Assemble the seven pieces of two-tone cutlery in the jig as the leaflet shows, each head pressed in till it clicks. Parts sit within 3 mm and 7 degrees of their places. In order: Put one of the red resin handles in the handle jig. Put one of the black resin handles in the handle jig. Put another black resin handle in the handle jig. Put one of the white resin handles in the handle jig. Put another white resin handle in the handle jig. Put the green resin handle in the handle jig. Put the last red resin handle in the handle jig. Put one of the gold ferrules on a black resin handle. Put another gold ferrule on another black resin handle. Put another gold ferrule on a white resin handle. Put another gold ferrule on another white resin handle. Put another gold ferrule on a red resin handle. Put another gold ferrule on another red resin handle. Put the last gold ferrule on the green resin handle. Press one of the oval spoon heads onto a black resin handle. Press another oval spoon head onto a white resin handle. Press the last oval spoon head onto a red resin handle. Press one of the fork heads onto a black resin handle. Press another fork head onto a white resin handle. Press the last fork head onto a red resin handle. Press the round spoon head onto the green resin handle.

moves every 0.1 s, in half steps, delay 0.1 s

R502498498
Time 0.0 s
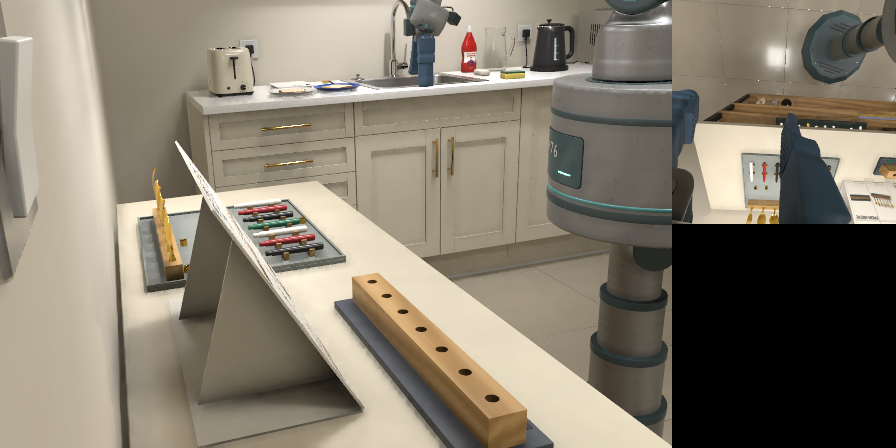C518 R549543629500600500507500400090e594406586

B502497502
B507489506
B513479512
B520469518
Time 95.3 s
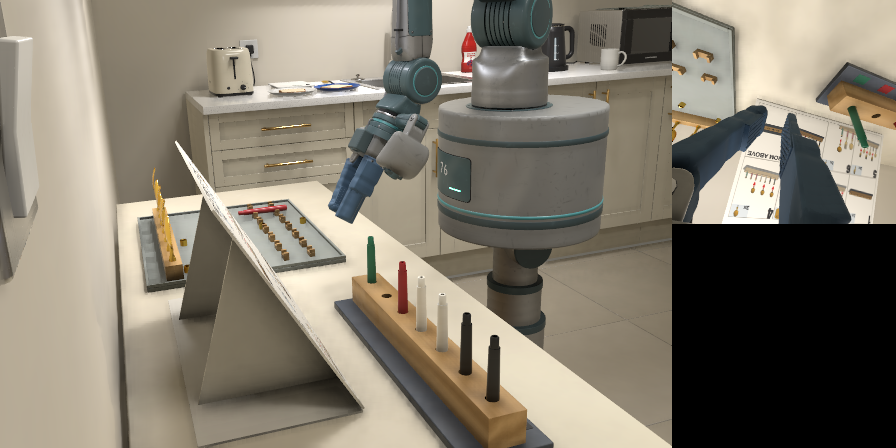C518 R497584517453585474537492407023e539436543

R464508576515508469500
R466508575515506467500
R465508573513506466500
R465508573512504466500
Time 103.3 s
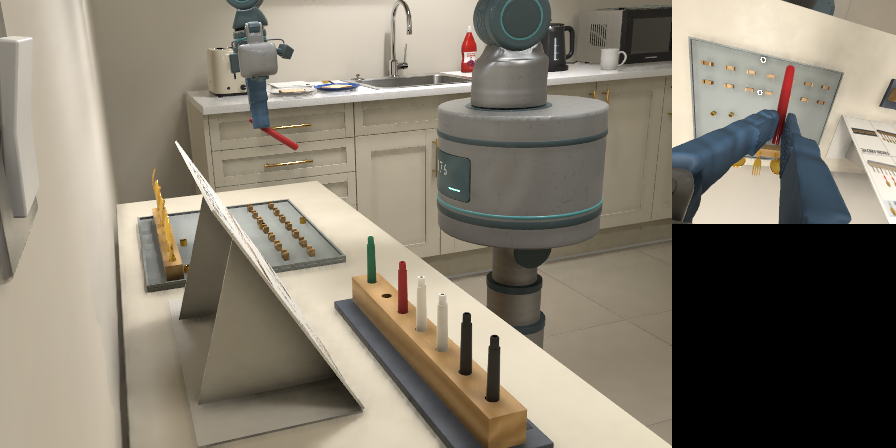C518 R462555578503600492520491402009e529425590

R547496399489498526500
R549496400490498527500
R547496400490498527500
R548496400490496527500
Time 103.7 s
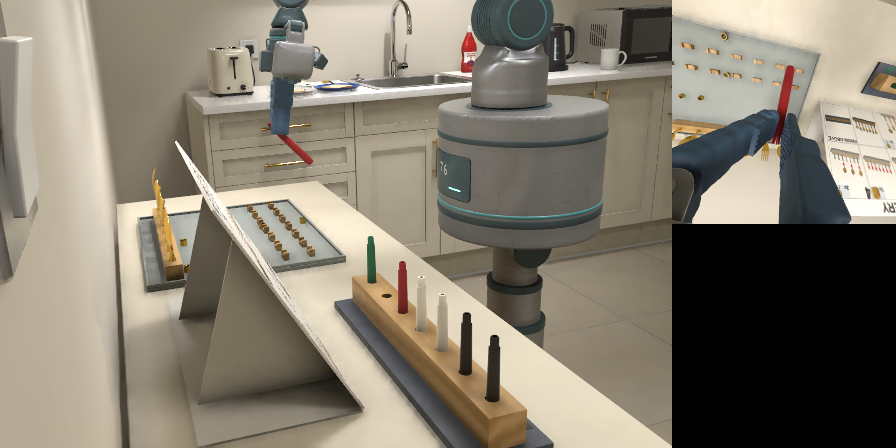C518 R472554556483597485523489403009e542418583

R548496400490492527500
R548496400492492527500
R548494400492492525500
R548492397494490525500
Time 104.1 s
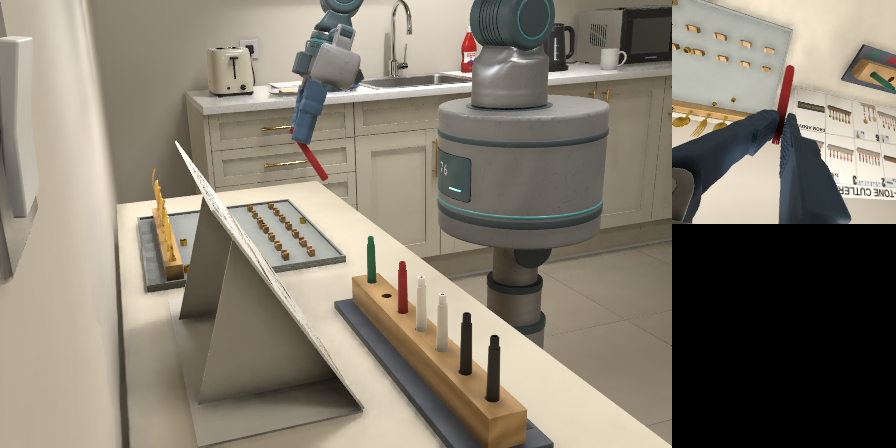C518 R483555535465591478529488405009e550416574

R549490393493488525500
R547490393493488525500
R549492396490486524500
R550494396490486524500
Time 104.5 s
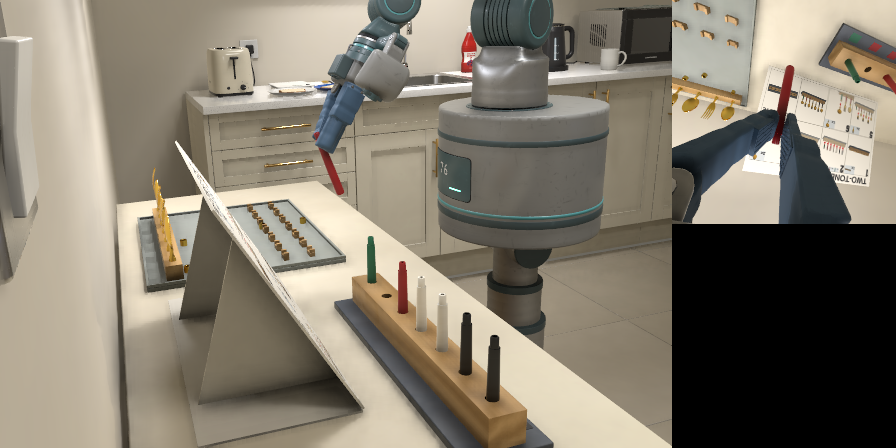C518 R493554513450582472538491408009e556417563

R550494397491486524500
R549498397491486522500
R549506401491488520500
R545514406492488516500
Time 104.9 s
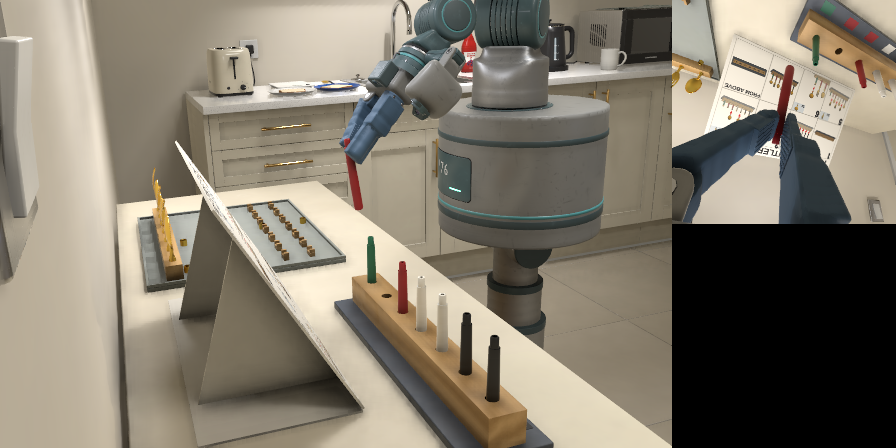C518 R504553490440570462547493412009e562421549

R539528424496490513500
R532540442497492510500
R521550461
R513556477499498502500
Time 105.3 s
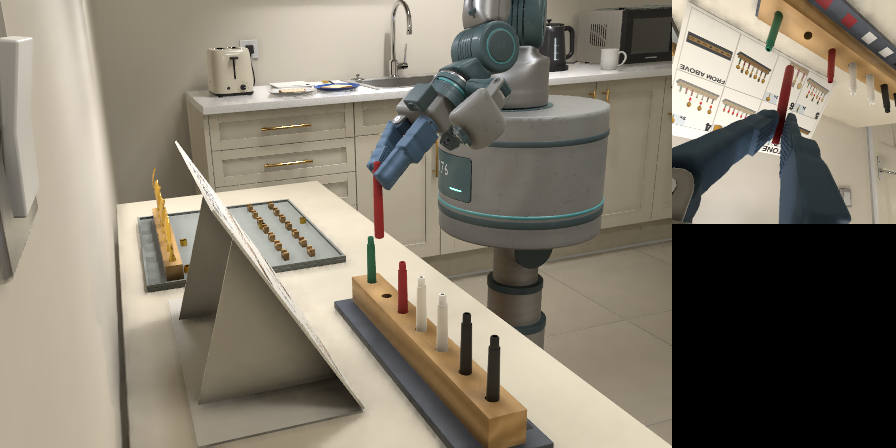C518 R512560473435562456554496416009e566431533

R507554492
R504546500
R502532504
R501520503
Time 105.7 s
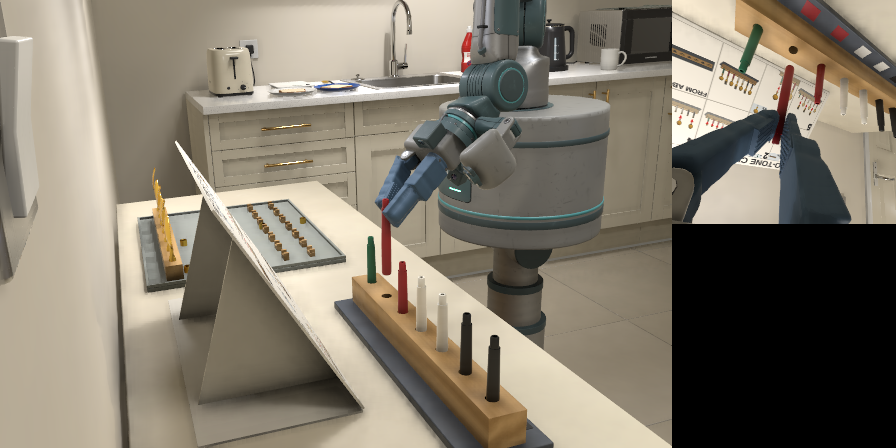C518 R514572469435562455554496416009e564441523

R501508503
hold
hold
hold
R501498503
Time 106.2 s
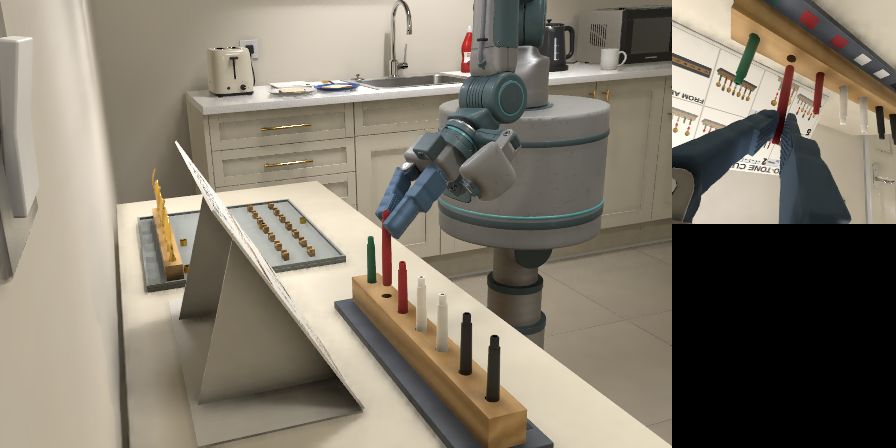C518 R514575469435562455554496416009e564443521

R500496504
hold
R500496504
hold
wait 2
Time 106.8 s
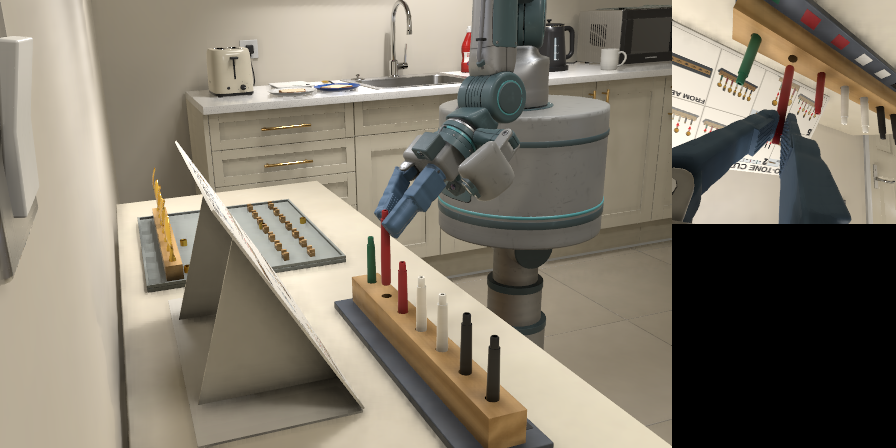C518 R513575470435562455554496416009e563443522

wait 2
R502506504498500499500
R502514504496500500500
R501516503
R501518503
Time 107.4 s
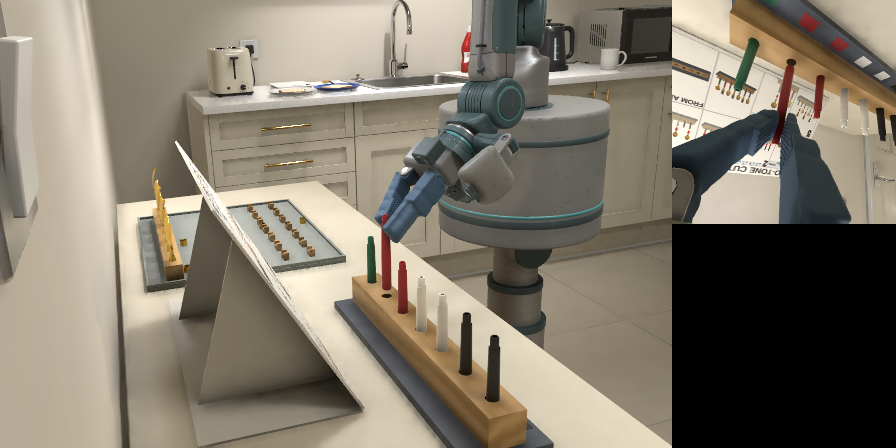C518 R514577470435561454554494416009e563444520

R501522503
R502528501
R502534501
R503536504
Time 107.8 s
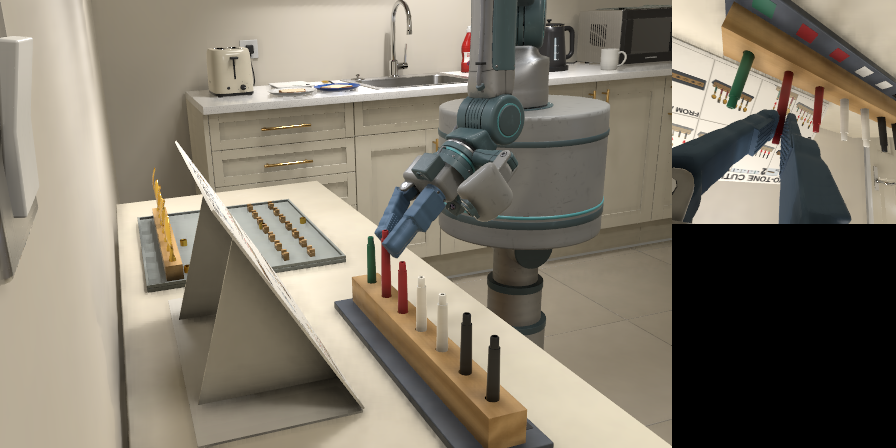C518 R513583470435561454554494416009e561449517

R503526504498500499500
R501516503
R501506503
hold
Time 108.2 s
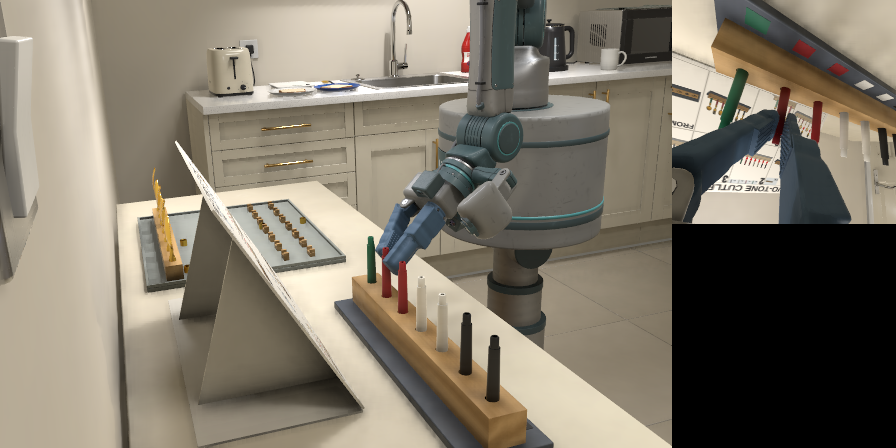C518 R513589470436561454554494416009e560455513

hold
R504498502500500500514
R502498501500500500508
R501498503
hold
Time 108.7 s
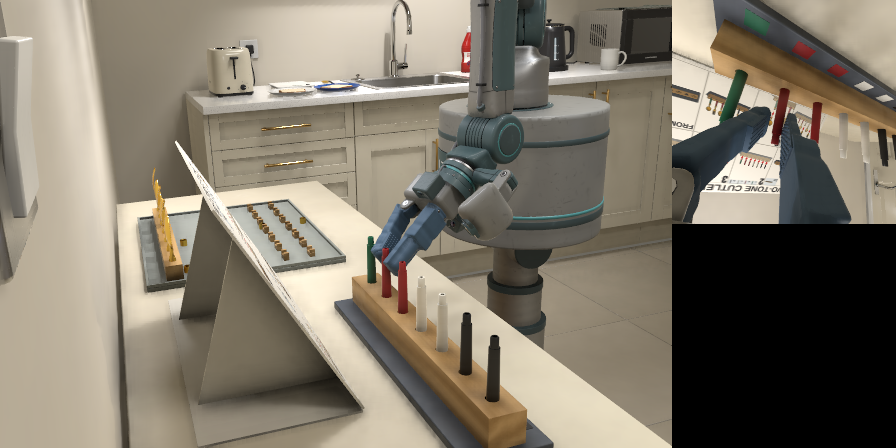C518 R514589470435561454554494416021e560456513

hold
hold
R507492504
R514482508
R519474515
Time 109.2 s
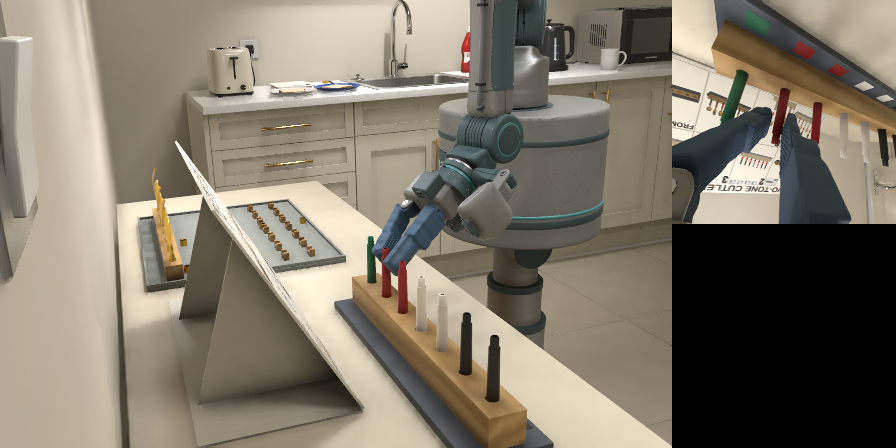C518 R514589470436561454554494416017e560455513

R517472523
R505478537504498500500
R489486553512494500500
R477490563520492502500
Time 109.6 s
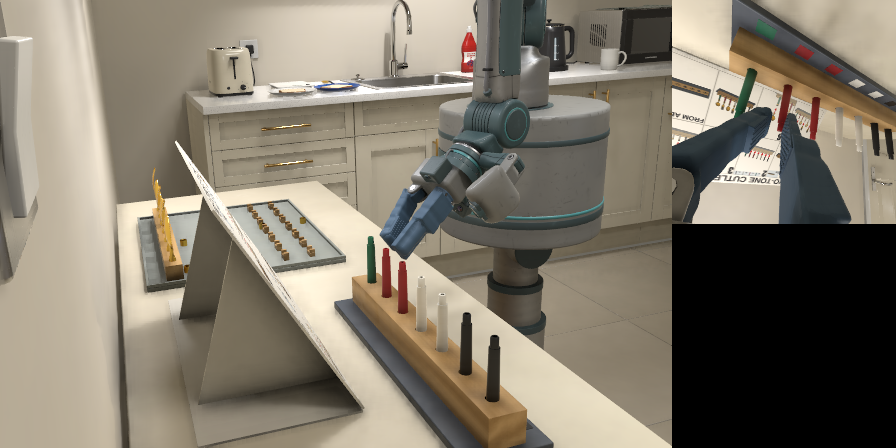C518 R517584475436562454555495417017e562450516

R474496564527488503500
R475500561529484501500
R477500557530482499500
R479498552531480500500
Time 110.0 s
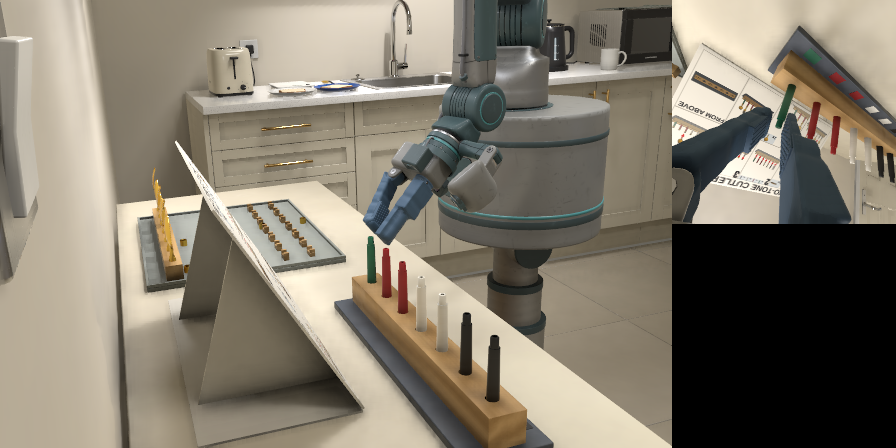C518 R511583488439569460563510423017e555445523

R479498549530480501500
R480500547527478500500
R481500545525478498500
R481498545524478498500
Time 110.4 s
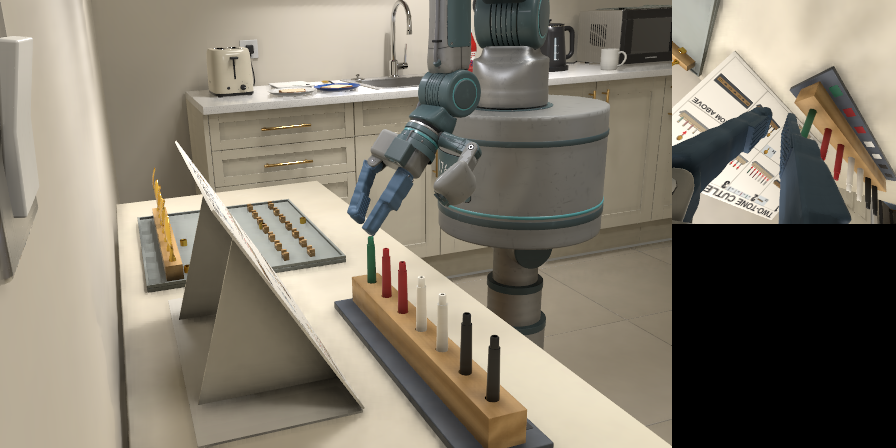C518 R506584498445577467574526438017e549440531

R483498544524476500500
R483500542523474499500
R481500538523474499500
R481500536522476498500
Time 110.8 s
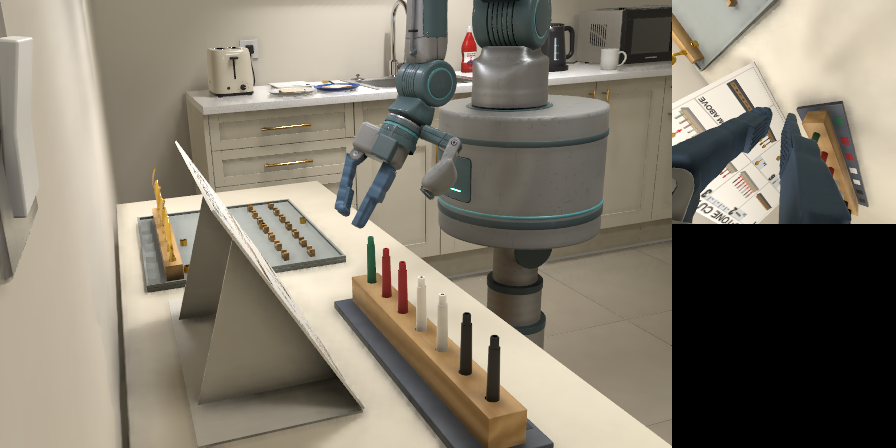C518 R502584508451583471584535459017e543437538

R481500535522474499500
R479500534520474499500
R480498533518474498500
R480498531516474499500
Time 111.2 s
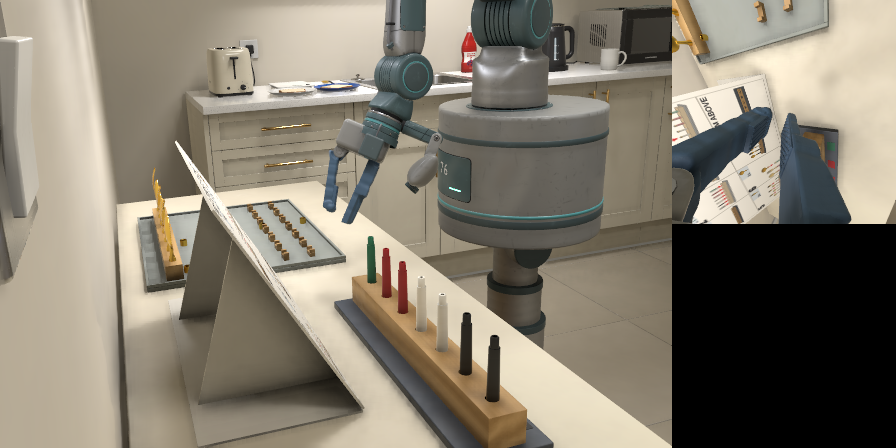C518 R497585515458587476590539483017e539435545

R480500530516474498500
R479502529516474499500
R480502526516474499500
R480500525514472498500
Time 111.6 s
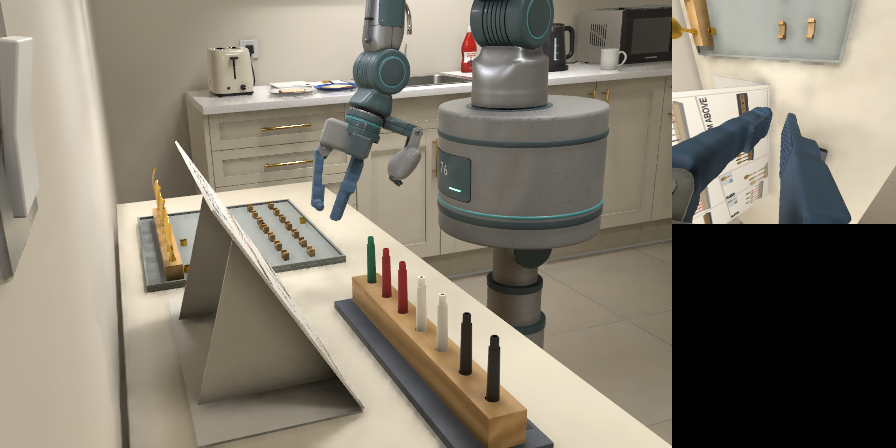C518 R492585521463591479592539507017e534434550

R479500524515472499500
R475500525513474499500
R478502523511474499500
R480502520511474498500
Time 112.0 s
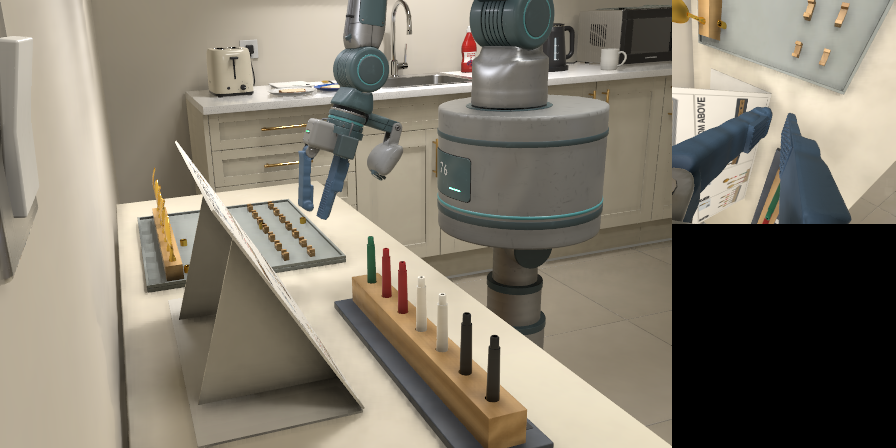C518 R487586526468593482588536530017e531435555

R480502517512476498500
R479502516511476501500
R477502517509474500500
R476502516510474499500
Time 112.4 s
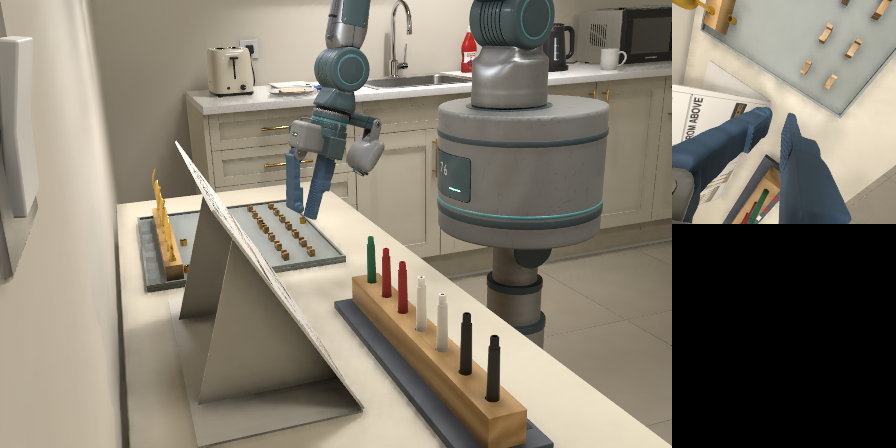C518 R482587530473595484581532550017e527436557

R475500515510476500500
R478502513510476500500
R476502514508476499500
R475502512508474500500
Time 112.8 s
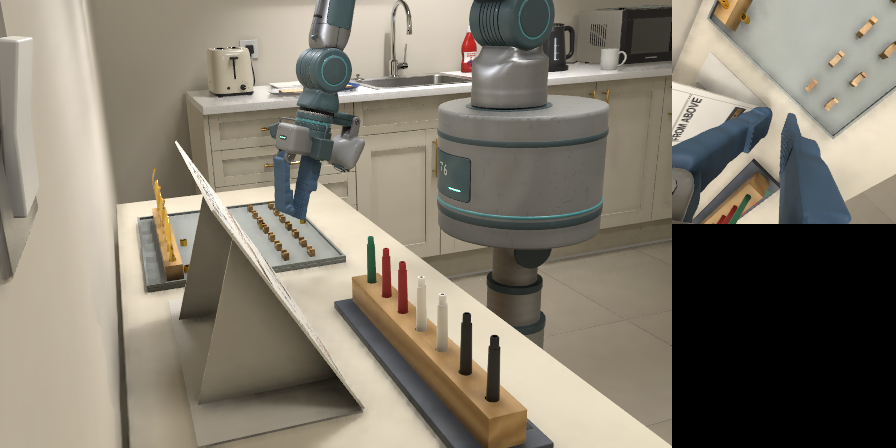C518 R477588533476596486570527567017e524437560

R476502510508474500500
R474502510507474499500
R472504510507474499500
R473504507508474501500
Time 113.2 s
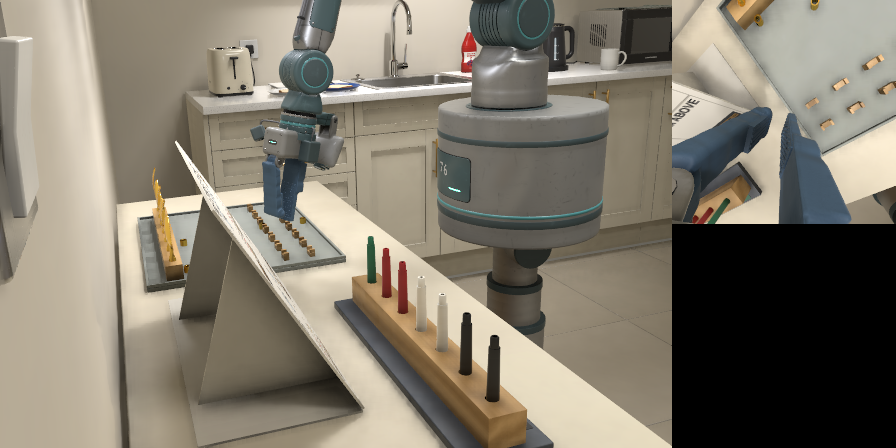C518 R471589535479597489555521581017e521440561

R473502506508474502500
R472502504509474500500
R471504505509474500500
R469504503509472500500
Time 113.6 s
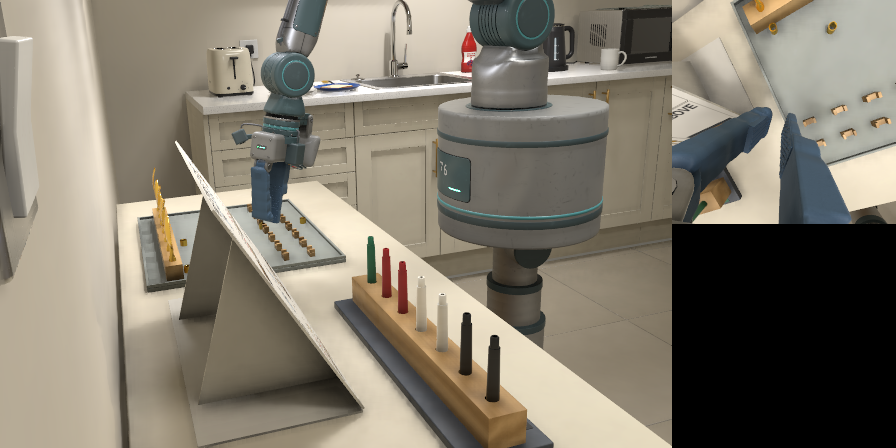C518 R465590536482598491538515591017e518443562

R464506501509470501500
R460508500509468501500
R457508500509468502500
R452508502511468502500
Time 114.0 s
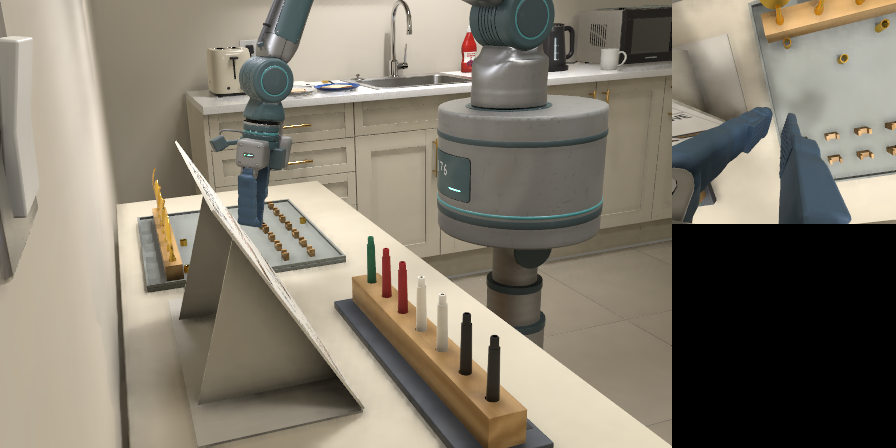C518 R455592536483598494512508599017e513449561

R446508502510468503500
R442512500508472502500
R438516498504482502500
R440516499502490502500
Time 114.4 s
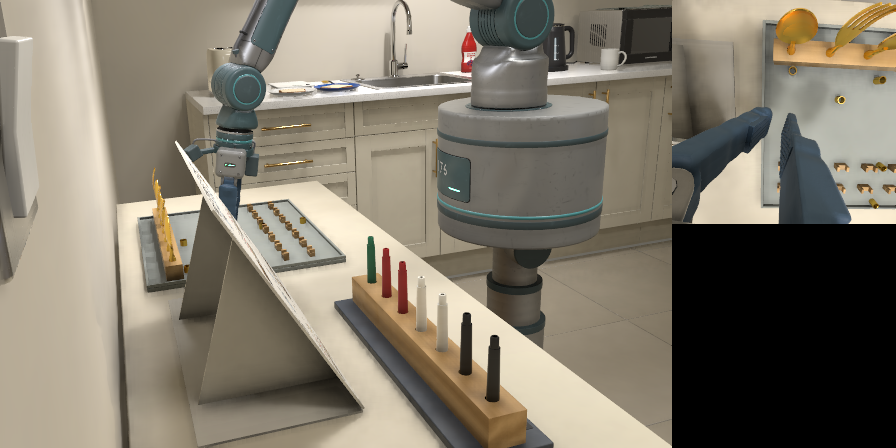C518 R445594536484599497492501600017e509455561

R450514501
R464512500
R480512499
R492508501
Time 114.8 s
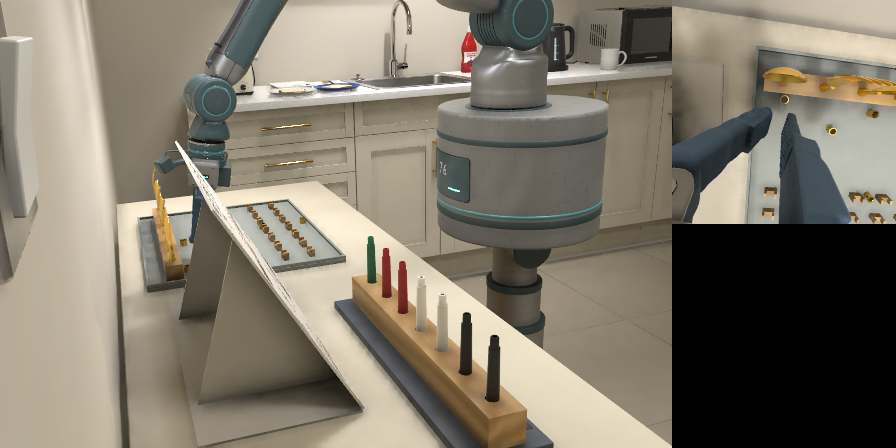C518 R433598536484599498487500599017e503463561

R498502500
R500498500
hold
hold
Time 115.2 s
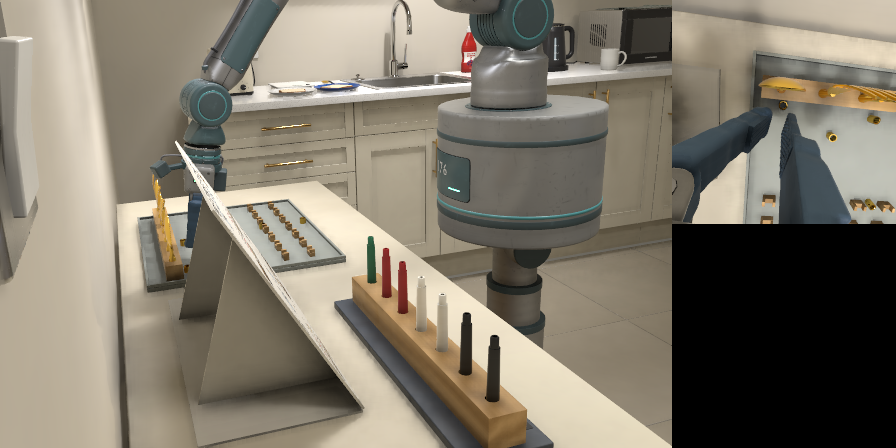C518 R432600535483599498488500599017e503465561

hold
hold
hold
hold
hold
R502498500
hold
hold
R502496500
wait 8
R502504496
R501508490
R500512486
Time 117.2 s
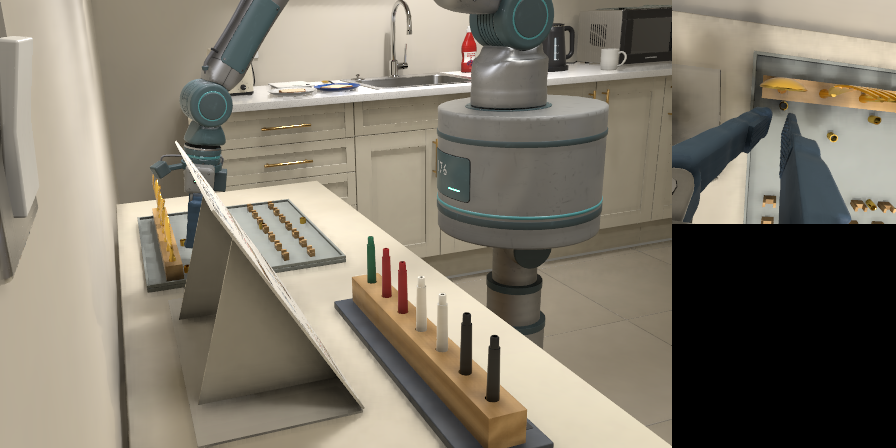C518 R432600535483599498488500599017e502466561

R500512486
R501512488
R501510488
R499512490
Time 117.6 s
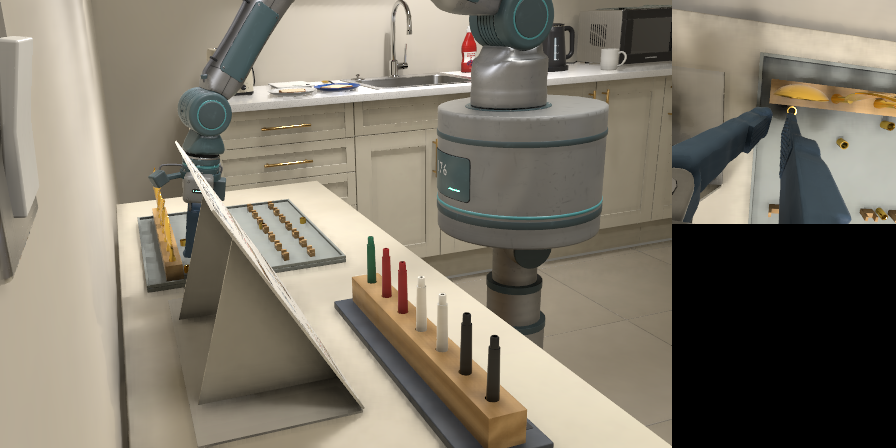C518 R432603532483599498488500599017e502469559

R499514492
R501514494
R502516498
R501514504
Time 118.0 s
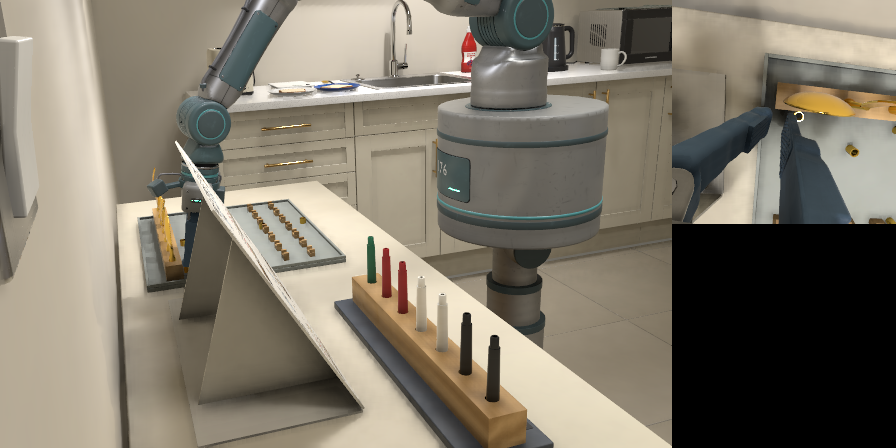C518 R431607530483599498488500599017e501472557

R501512508
R501504512
R500500518
R499496522
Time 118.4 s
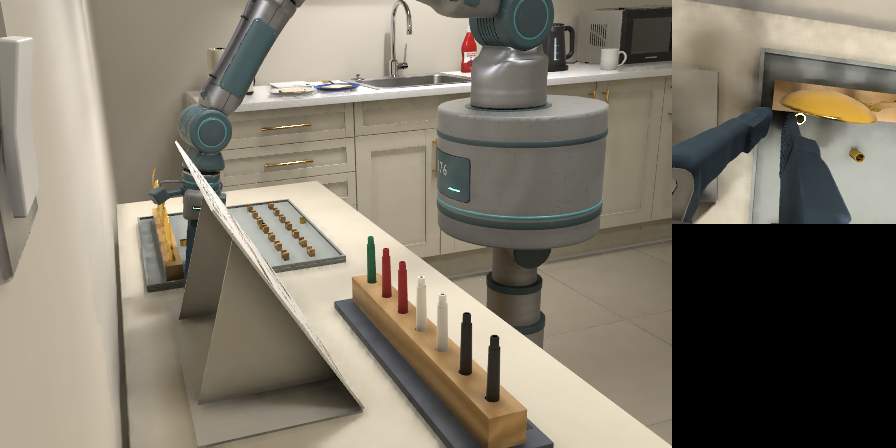C518 R431610531483599498488500599017e500474558

R499496522
R499496522
R500498520
R500498520
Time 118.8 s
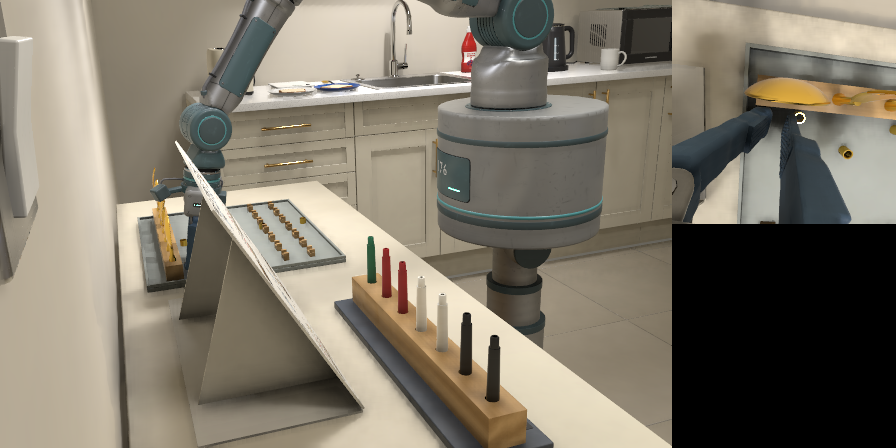C518 R431610535483599498488500599017e499473560

R500496520
R498492514
R499488508
R502482502
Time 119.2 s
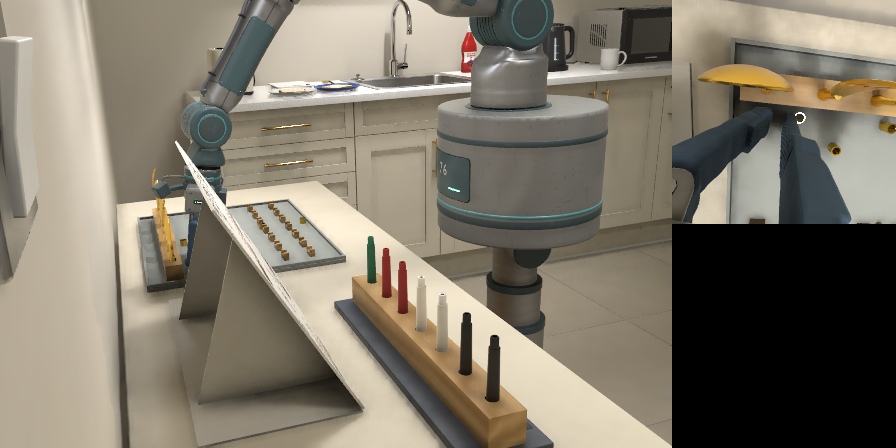C518 R430609539483599497488500599017e499473562

R504478500
R502478500
R502480502
R502488502
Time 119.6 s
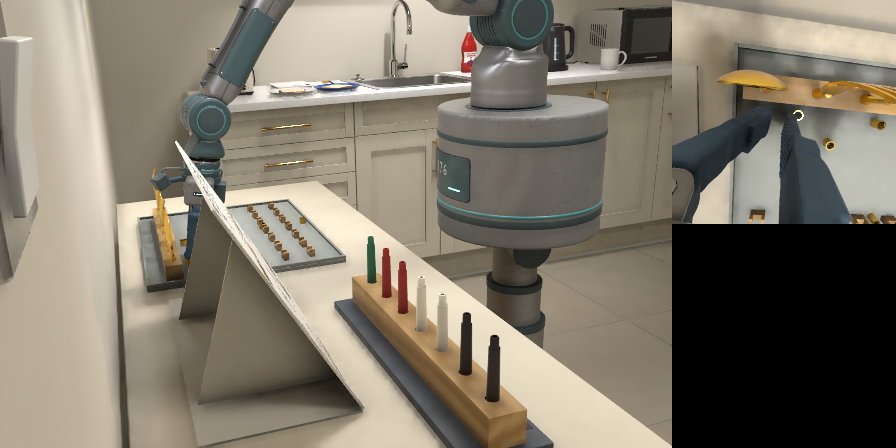C518 R430606539483598498488500599017e500470563

hold
R502498500
hold
R504496502500502500505
R506494513
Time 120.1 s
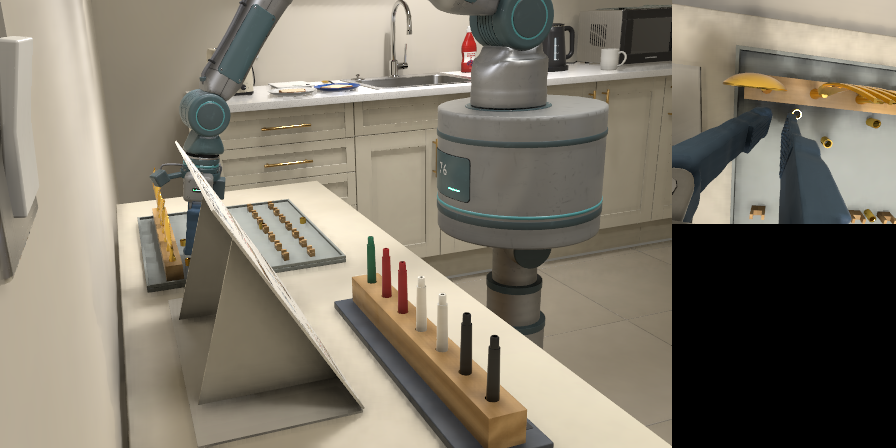C518 R430605539483599498488500599017e500469563

R511494525500506500500
R516494536500516496500
R518492540499526492497
R518492541498532492500
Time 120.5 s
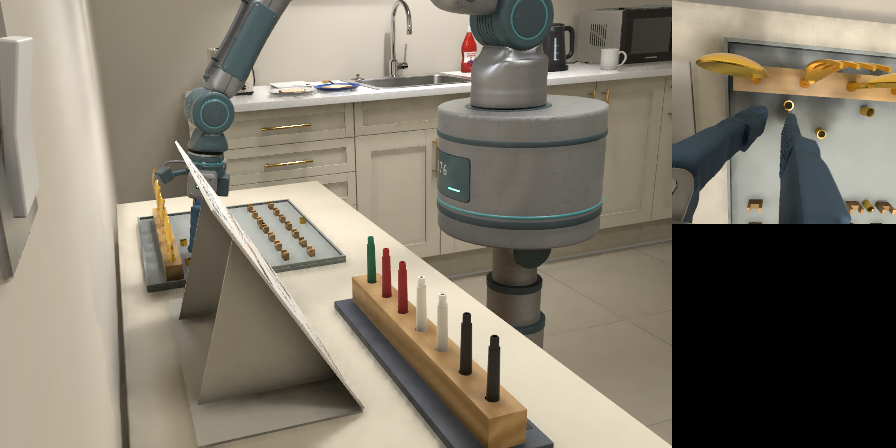C518 R432604544484599499494500600022e500467565

R520494540500534492500
R518494535499534492500
R516494532499534492507
R514494532500534492500
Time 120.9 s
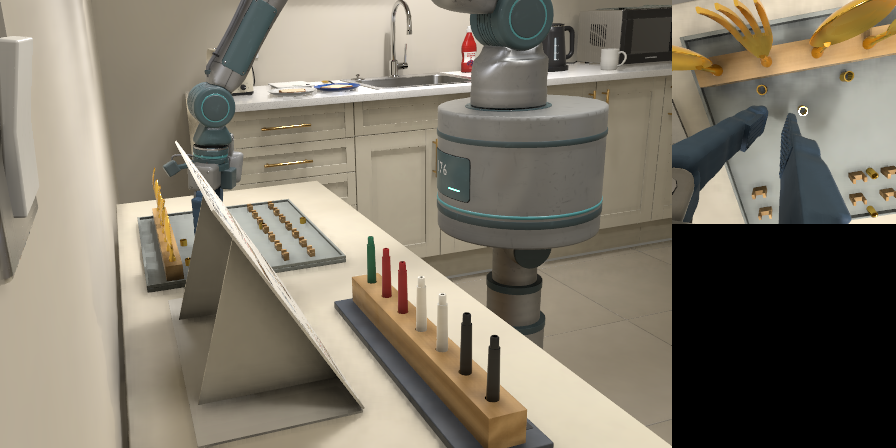C518 R436603552490599501519501598022e500464569

R515494531502534491500
R515494531501534491500
R517494530501534491500
R516494528501534493500
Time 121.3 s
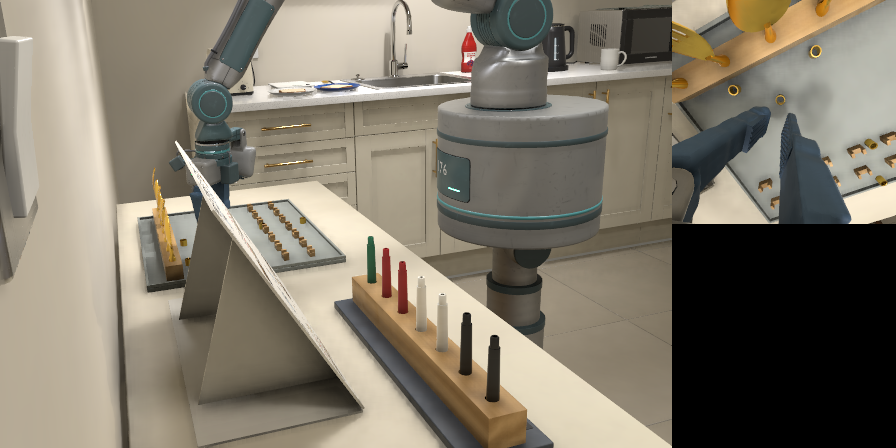C518 R439602559497600503544499590019e499464573

R516494528500534493500
R514494529500534493500
R514496527502534493500
R514496528503534492500
